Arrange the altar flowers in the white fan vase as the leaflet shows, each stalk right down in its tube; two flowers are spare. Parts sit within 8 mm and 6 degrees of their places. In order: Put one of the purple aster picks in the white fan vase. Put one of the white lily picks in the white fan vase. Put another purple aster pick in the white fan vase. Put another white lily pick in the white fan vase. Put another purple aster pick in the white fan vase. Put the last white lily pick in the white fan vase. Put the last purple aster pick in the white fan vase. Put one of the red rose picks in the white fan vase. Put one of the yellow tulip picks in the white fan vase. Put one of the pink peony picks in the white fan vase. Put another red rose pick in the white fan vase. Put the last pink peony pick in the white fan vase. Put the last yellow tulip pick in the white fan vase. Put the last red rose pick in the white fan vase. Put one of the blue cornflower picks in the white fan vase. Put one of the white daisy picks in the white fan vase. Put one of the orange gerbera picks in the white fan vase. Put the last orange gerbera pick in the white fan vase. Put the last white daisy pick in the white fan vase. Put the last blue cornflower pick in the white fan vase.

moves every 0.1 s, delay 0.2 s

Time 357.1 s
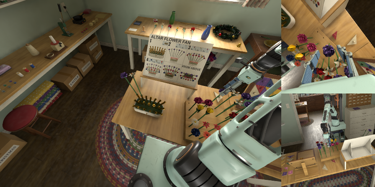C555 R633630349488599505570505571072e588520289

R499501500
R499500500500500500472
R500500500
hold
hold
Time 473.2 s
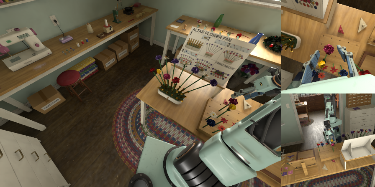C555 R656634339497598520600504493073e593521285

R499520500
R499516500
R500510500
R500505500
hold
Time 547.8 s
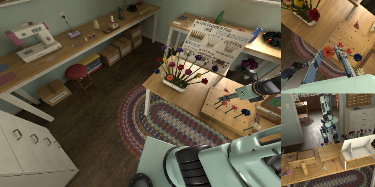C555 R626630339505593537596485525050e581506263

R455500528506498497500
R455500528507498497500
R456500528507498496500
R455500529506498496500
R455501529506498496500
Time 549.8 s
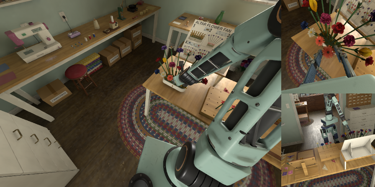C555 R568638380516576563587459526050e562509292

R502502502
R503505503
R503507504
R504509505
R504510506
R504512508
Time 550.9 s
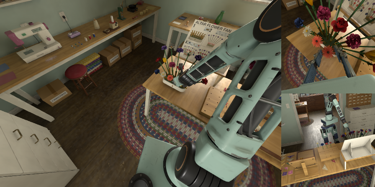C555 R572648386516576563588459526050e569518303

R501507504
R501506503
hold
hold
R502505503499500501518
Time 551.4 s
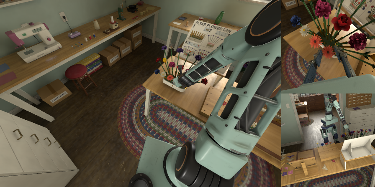C555 R573651389516576563587459526050e570520305

hold
hold
R500502501
hold
hold
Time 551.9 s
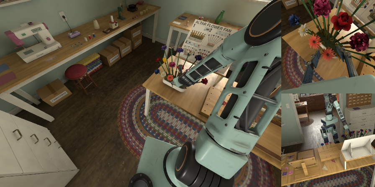C555 R573652389516576563588460527068e570521305

hold
hold
R499497498
R498493496
R497485490
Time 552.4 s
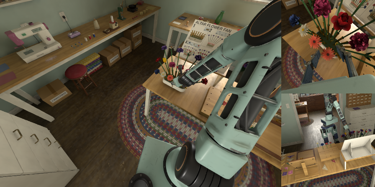C555 R573652389516576563588460527068e570521305

R497478483500501500500
R503478475499504502500
R512482469498507503504
R522489465498509504500
R529495462498511505500
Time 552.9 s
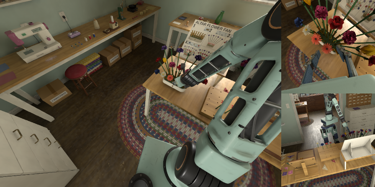C555 R574642378517577561590462522068e565511293

R533499461497512506500
R534500460497513506500
R534500461497513506500
R534500461497513506500
R534500460497513506500
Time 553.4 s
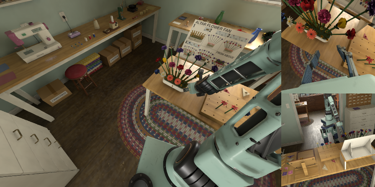C555 R592641356522582553596473502072e570506279

R534500460497512505500
R534500461497512505500
R534500462497513506500
R537500466497513506500
R541500470497513506500
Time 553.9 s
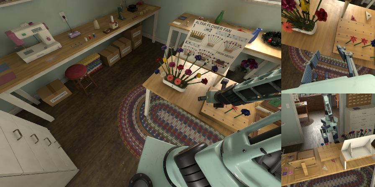C555 R609641336524587544597483482072e574504268

R545500475497513506500
R547499478497512505500
R548499480497512505500e510506508
R548500481497513505500e511508512
R549500482497513505500
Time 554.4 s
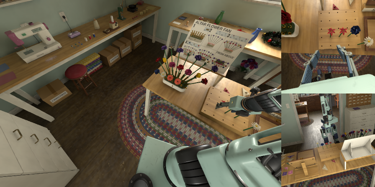C555 R636640320522592533590493458072e581506262

R549500481497513505500
R548500481497513505500
R548500481497513505500
R547500481497512505500
R546501482497512505500
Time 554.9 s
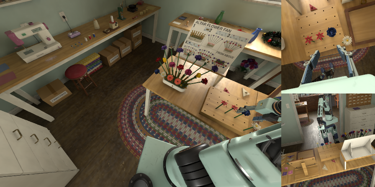C555 R663640310518596523578500437072e592513267

R539503485497510504500
R531506488498508503500
R519507492499505501500
R508507496500503500500
R502505499
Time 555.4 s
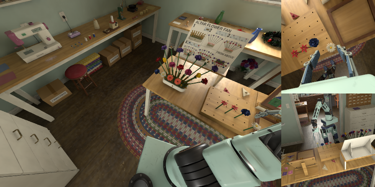C555 R682642303513598516566503425072e603524270

R501502500
hold
hold
R500503500
R500507500
R501515499
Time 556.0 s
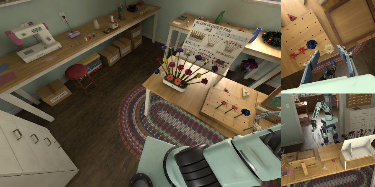C555 R682644302514598516565503424072e604525271

R501521499
R501524500
R500524500
R499520500
R499515500
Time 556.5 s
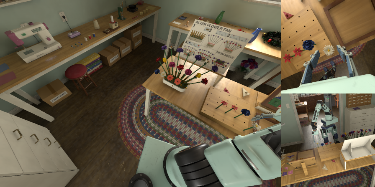C555 R683654302514598516565503424072e609530271

R500509500
R500505500
hold
hold
R500500500500500500472
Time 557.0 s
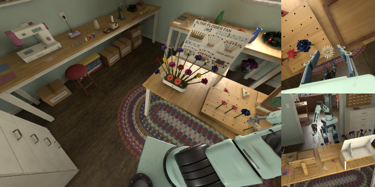C555 R683660302514598516565503424072e611532272

hold
hold
hold
hold
hold
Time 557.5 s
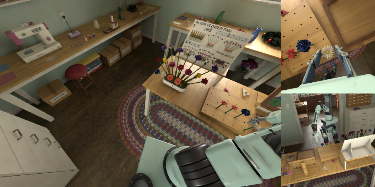C555 R683660302514598516565503424051e611532272

R500500499500500500493
R500500499500500500504
hold
R500500500
hold
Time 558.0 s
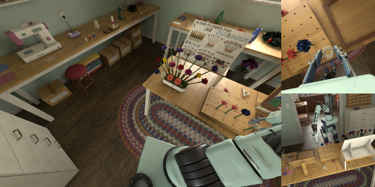C555 R683660302514598516565503424050e611532271

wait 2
R500498500
R500495500
R500488500
R501479500
R501468500500501500500
R501459500499502500500
R497457502500503500500
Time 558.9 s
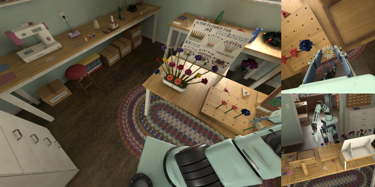C555 R683653302514598516565503424050e607528271

R491461505501503501500
R479472510501504501500
R467484514502506500500
R458493517503506500500
R454497518504506501500
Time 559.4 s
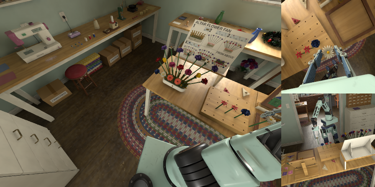C555 R676633305515597516560504420050e594516271

R452500519504506501500
R451501520504506501500
R451501520504507501500
R451501520504507501500
R451500520504506501500
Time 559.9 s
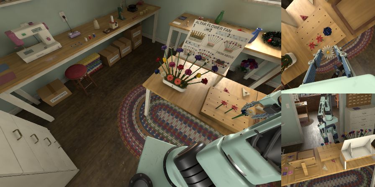C555 R650632315518596522549510414050e577506271

R452500519504506501500
R452500521505506501500
R455500524506506501500
R458500529509507501500
R461500533511507502500
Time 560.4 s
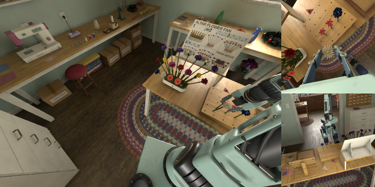C555 R623633327521594528538519409050e563501270

R466500533512506502500
R471500531512505502500
R472500530512505501500
R469500534513506501500e524506497
R466501538514507502500e526509506
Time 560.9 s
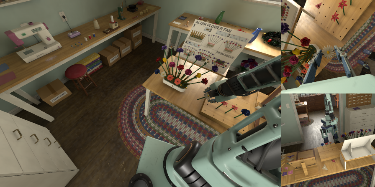C555 R604633344523587544526538411050e564501269

R466503540514506502500e528514516
R471507537513505502500e529518523
R479511531510503501500e527521527
R488513523506502501500e522520525
R495512514e515515518
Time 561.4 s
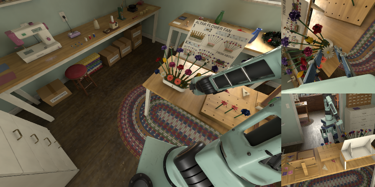C555 R587636363527575560514558420050e577509278

R499508508e510510510
R500504504
R500502501
hold
hold
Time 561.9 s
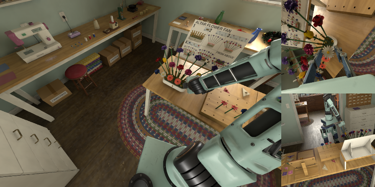C555 R585640369527573562513561422050e582513284

R501501500
R502502501
R503505502
R503508503
R502509505
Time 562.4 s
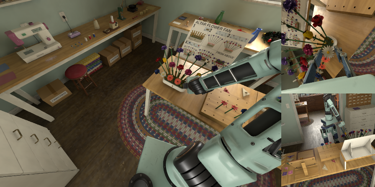C555 R586641370527573562513561422050e584514285

R501509507
R500512509
R501514511
R500515512
R500514511
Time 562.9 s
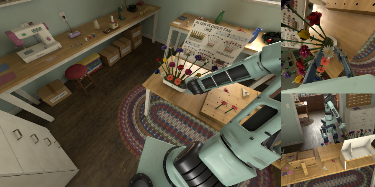C555 R586648374527573562513561422050e588521291

R500512509
R501510507
R500506505
R500504503
hold
